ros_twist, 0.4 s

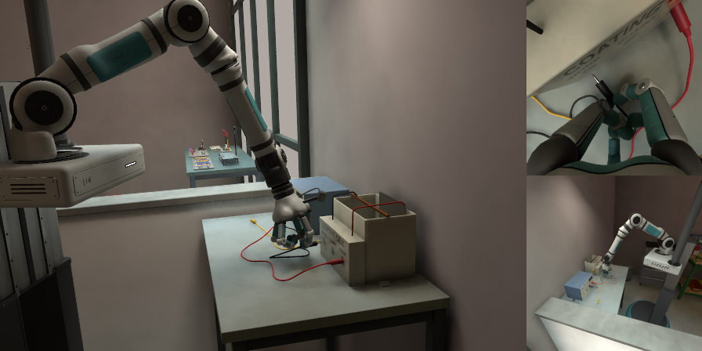R 564 277 41, 34 -14 -93, -88 -40 -26, 39, tips 0 28 100, 8 -1 132, 16 22 108, -16 22 108, -9 -1 132. Base. Camera 649 -776 464, -17 96 -20, 99 16 -5

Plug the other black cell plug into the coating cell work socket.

twist: {linear: {x: 0.023, y: 0.009, z: 0.002}, angular: {x: 0.01, y: -0.09, z: 0.02}}
gripper: {position: 0.039}
thumb: {thumb_x: 0.000, thumb_y: 0.000, thumb_z: 0.000}
index: {index_x: 0.000, index_y: 0.000, index_z: 0.000}
middle: {middle_x: 0.000, middle_y: 0.000, middle_z: 0.000}
ring: {ring_x: 0.000, ring_y: 0.000, ring_z: 0.000}
little: {little_x: 0.000, little_y: 0.000, little_z: 0.000}
cmd_vel: {linear: {x: 0.000, y: 0.000}, angular: {z: 0.000}}
